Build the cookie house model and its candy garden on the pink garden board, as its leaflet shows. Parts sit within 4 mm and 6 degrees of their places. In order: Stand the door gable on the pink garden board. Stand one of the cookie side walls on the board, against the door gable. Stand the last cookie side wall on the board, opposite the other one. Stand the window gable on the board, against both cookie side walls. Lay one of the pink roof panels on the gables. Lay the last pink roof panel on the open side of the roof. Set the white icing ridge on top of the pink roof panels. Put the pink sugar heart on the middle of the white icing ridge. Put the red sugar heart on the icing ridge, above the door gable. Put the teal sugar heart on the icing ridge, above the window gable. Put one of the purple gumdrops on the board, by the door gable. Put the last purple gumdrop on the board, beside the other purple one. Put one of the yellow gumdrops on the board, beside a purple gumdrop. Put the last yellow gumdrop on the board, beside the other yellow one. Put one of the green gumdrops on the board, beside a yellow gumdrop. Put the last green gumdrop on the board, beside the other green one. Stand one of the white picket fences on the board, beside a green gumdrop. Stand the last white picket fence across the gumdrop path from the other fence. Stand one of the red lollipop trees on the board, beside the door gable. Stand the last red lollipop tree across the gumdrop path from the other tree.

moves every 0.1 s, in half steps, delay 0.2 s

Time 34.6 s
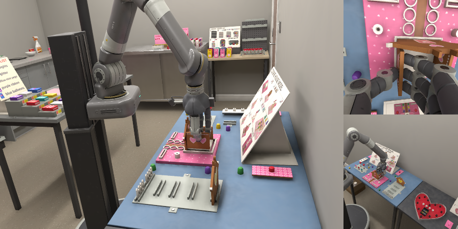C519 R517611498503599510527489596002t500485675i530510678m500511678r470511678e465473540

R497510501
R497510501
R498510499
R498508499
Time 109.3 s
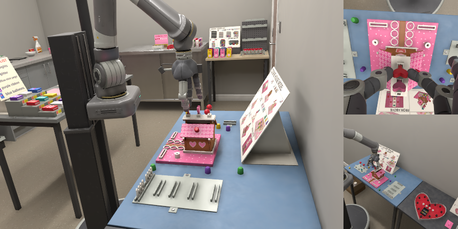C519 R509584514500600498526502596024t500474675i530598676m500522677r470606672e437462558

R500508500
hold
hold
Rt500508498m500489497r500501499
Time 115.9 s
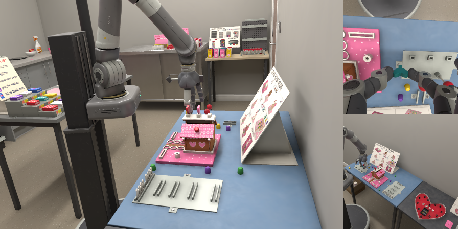C519 R513599555502600504527496596024t500475676i530603672m500522677r470603673e440462561

R528438421i500494503
R539446421
R544454419497500501500r500498501
R543464412
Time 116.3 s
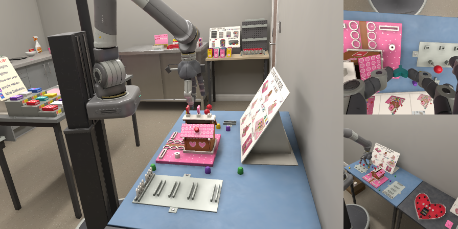C519 R518585538501600504527496596024t500475676i530596675m500522677r470599675e439462560

R538476410
R533490411
R526502417
R515512439
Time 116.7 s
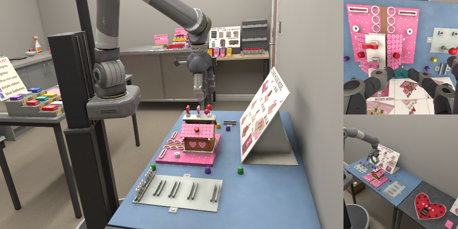C519 R527579518501600504527496596024t500475676i530595676m500522677r470597676e446464550

R509514462
R504508482
hold
hold
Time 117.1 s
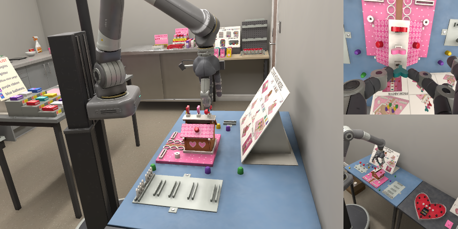C519 R529581508501600504527496596024t500475676i530595676m500522677r470597676e450467544

hold
R501502503497500501500
R501502503492500503500
R501504503492502503500
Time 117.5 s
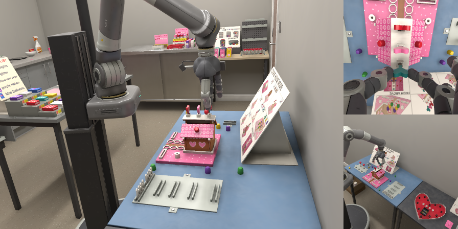C519 R529581508501600503527497596024t500475676i530595676m500522677r470597676e450467544

R501508503
R500512500500500500500
R498512499
R500512500
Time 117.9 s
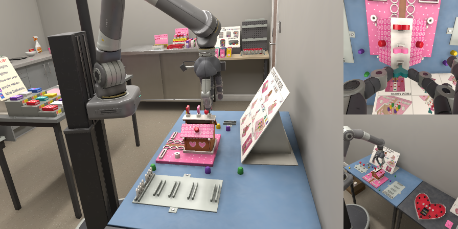C519 R529583509499600499527501596024t500475676i530595676m500522677r470597676e451467545

R500510500
R500510500
R500506500
R500502500
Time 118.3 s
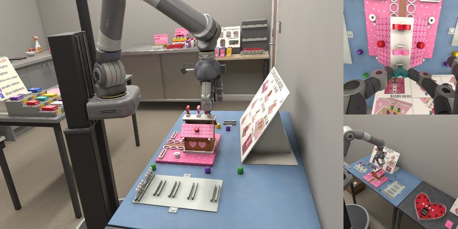C519 R529585509499600499527501596024t500475676i530595676m500522677r470597676e451467544

hold
hold
Rt500507498m500490497
Rt500501500m500498500
Rt500499500m500501500
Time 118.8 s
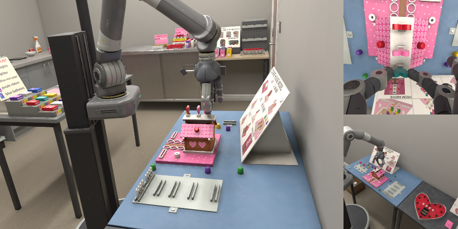C519 R529586509500600499527501596025t500474676i530595676m500523678r470597676e451467544

Rt500497500m500502500
Rt500496500m500503500
Rt500496500m500503500
Ri500505498m500503500r500505497
Ri500517491m500503500r500515491
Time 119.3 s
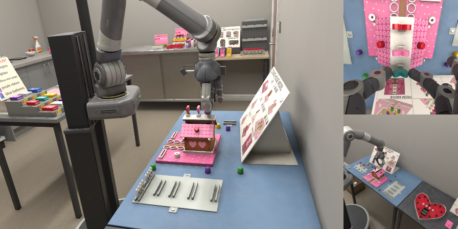C519 R529586509500600499527501596033t500470676i530595676m500526678r470597676e452467544

Ri500520489r500520487
Rt500499500i500518488r500516489
Ri500513490r500513490
Ri500509492r500509493
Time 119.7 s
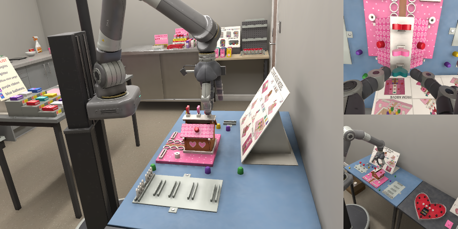C519 R529586509500600499527501596037t500469676i530614665m500529678r470615665e452467544

Ri500506495
Ri500504497r500503497
hold
R500492500t500501500m500498500r500501499
